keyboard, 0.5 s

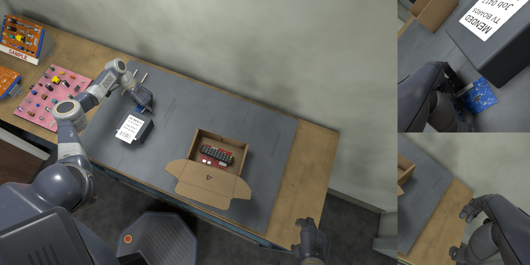R 297 816 0, 5 99 12, 39 -14 91, 52, tips 15 13 125, 24 80 125, 7 80 125, -10 41 66, -22 39 60. L -259 1079 569, 0 100 0, -82 0 58, 30, tips 15 -16 107, 16 -79 108, 6 -43 74, -10 -40 66, -22 -39 59. Base. Camera 1949, 0 93 38, 100 0 0

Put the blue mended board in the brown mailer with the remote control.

R> x1 L> a1 r7 w1 z8 thumb 1 5 4 index -1 -1 3
